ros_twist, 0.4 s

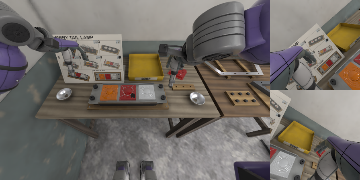R 390 -144 236, 0 0 -100, 98 -18 0, 93, tips 15 -8 124, 24 98 125, 6 102 125, -10 40 67. L 447 243 232, 0 0 -100, -98 18 0, 93, tips 15 8 124, 24 -98 125, 6 -102 125, -10 -40 66. Base. Head 0 54. Camera 112 -1 512, 58 0 -81, 0 -100 0

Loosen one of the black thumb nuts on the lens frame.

right_twist: {linear: {x: 0.029, y: -0.006, z: -0.051}, angular: {x: 0.00, y: 0.00, z: -1.74}}
right_gripper: {position: 0.056}
right_thumb: {thumb_x: 0.001, thumb_y: 0.038, thumb_z: 0.001}
right_index: {index_x: -0.001, index_y: -0.034, index_z: 0.001}
right_middle: {middle_x: 0.000, middle_y: -0.036, middle_z: 0.000}
right_ring: {ring_x: 0.000, ring_y: 0.000, ring_z: 0.000}
left_twist: {linear: {x: -0.030, y: -0.003, z: -0.064}, angular: {x: 0.00, y: 0.00, z: -1.70}}
left_gripper: {position: 0.056}
left_thumb: {thumb_x: 0.001, thumb_y: -0.038, thumb_z: 0.001}
left_index: {index_x: -0.001, index_y: 0.034, index_z: 0.001}
left_middle: {middle_x: 0.000, middle_y: 0.036, middle_z: 0.000}
left_ring: {ring_x: 0.000, ring_y: 0.000, ring_z: 0.000}
cmd_vel: {linear: {x: 0.000, y: 0.000}, angular: {z: 0.000}}
head: {pan: 0.00, tilt: 0.00}
